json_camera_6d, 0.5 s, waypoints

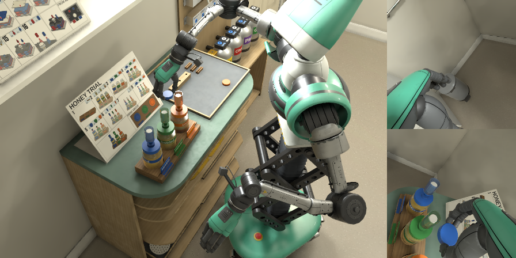R -101 -139 1463, 0 67 75, -82 43 -38, 35, tips 15 21 124, 24 71 125, 6 72 125, -10 42 56, -22 42 51. L 77 333 1196, 1 68 74, 79 -45 41, 96, tips 15 12 123, 21 -106 124, 4 -106 125, -12 -107 122, -28 -104 102. Base. Camera 2083, -1 -67 -74
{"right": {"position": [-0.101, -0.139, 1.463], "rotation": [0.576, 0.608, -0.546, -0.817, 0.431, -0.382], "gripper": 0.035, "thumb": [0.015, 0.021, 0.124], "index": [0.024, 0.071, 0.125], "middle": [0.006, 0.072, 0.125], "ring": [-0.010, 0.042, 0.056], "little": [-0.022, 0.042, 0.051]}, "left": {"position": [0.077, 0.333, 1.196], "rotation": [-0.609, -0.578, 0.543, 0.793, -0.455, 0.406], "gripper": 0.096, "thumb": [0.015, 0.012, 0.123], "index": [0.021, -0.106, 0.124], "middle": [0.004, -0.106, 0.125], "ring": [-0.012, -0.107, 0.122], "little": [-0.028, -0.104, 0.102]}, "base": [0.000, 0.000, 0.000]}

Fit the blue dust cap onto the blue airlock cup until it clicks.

{"right": {"position": [-0.154, -0.054, 1.392], "rotation": [0.573, 0.612, -0.546, -0.820, 0.424, -0.385], "gripper": 0.021, "thumb": [0.017, 0.037, 0.121], "index": [0.023, 0.063, 0.123], "middle": [0.006, 0.063, 0.123], "ring": [-0.010, 0.041, 0.056], "little": [-0.022, 0.042, 0.051]}, "left": {"position": [0.077, 0.333, 1.196], "rotation": [-0.605, -0.580, 0.545, 0.796, -0.449, 0.406], "gripper": 0.096, "thumb": [0.015, 0.012, 0.123], "index": [0.021, -0.106, 0.124], "middle": [0.004, -0.106, 0.125], "ring": [-0.012, -0.107, 0.122], "little": [-0.028, -0.104, 0.102]}, "base": [0.000, 0.000, 0.000]}
